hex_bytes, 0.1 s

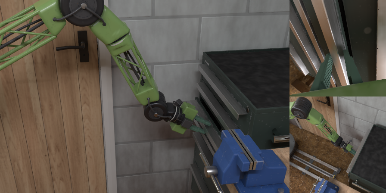R 247 704 1096, 86 49 13, 48 -87 7, 28. Base. Camera 761, 0 46 89, 100 0 0

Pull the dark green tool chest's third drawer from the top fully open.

809797749800800800FF2800800800
